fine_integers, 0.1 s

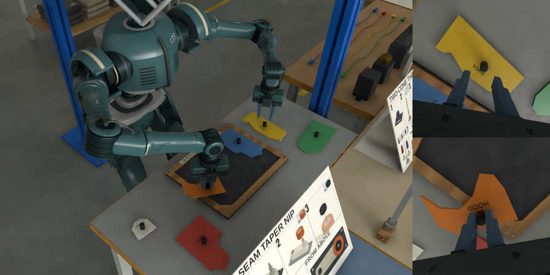R 455 -133 73, -7 3 -100, 62 78 -2, 15. L 391 277 66, 0 -1 -100, 89 45 -1, 36. Base. Camera 975 -751 1072, -47 54 -70, 75 66 2
45466,-13320,7273,-10168,-28927,-46,1458,39088,27694,6622,16468,26751,-133,3579,0,0,0

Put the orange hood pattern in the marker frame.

48267,-9535,7271,-5868,-29952,-306,0,39124,28393,5622,16571,26658,-2,3579,-21,-17,-1
